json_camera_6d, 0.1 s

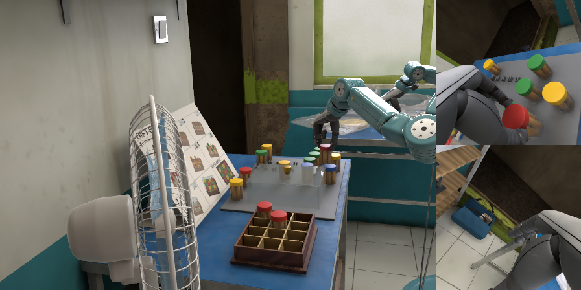R 706 -104 1760, 11 96 25, -90 -1 43, 96, tips 15 -12 123, 21 106 124, 4 106 125. L 348 2 1360, 6 96 28, 52 21 -83, 21, tips 15 -21 124, 15 -70 125, 7 -44 71. Base. Camera 1300, -6 -96 -28
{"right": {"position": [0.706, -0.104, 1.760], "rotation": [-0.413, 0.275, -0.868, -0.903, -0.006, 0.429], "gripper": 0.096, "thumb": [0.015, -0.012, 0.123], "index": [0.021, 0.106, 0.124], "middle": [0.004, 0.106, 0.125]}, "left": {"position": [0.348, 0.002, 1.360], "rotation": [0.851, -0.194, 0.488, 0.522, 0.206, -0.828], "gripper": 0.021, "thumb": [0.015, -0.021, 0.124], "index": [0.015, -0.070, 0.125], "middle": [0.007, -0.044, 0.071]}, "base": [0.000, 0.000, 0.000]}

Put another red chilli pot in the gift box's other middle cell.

{"right": {"position": [0.706, -0.104, 1.760], "rotation": [-0.413, 0.275, -0.868, -0.904, -0.006, 0.428], "gripper": 0.096, "thumb": [0.015, -0.012, 0.123], "index": [0.021, 0.106, 0.124], "middle": [0.004, 0.106, 0.125]}, "left": {"position": [0.332, -0.034, 1.326], "rotation": [0.822, -0.204, 0.531, 0.566, 0.196, -0.801], "gripper": 0.006, "thumb": [0.016, -0.030, 0.122], "index": [0.016, -0.060, 0.123], "middle": [0.007, -0.044, 0.068]}, "base": [0.000, 0.000, 0.000]}
